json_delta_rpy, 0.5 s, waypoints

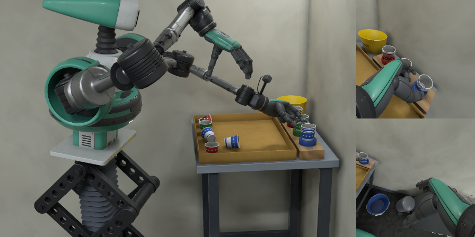R 431 -6 387, 0 0 -100, 100 0 0, 96, tips 15 -12 123, 21 106 124, 4 106 125, -13 107 122, -28 104 102. L 611 380 116, 76 -29 -58, -32 -94 4, 36, tips 15 -12 124, 15 -82 125, 6 -44 74, -10 -41 66, -22 -39 59. Base. Camera 719 -1469 748, -28 91 -32, 96 28 -4

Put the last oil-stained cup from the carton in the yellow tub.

{"right": {"position": {"x": -0.2, "y": 0.0, "z": 0.1}}, "left": {"position": {"x": -170.9, "y": 77.6, "z": -8.8}, "rotation": {"roll": 7.1, "pitch": 28.1, "yaw": 21.1}, "thumb": {"thumb_x": 0.0, "thumb_y": -0.3, "thumb_z": 0.0}, "index": {"index_x": 0.0, "index_y": 0.2, "index_z": 0.0}, "middle": {"middle_x": 0.0, "middle_y": 0.0, "middle_z": 0.1}, "little": {"little_x": 0.3, "little_y": 0.3, "little_z": -0.6}}, "base": {"forward": -0.1, "left": -0.2, "turn_left": 0.0}}
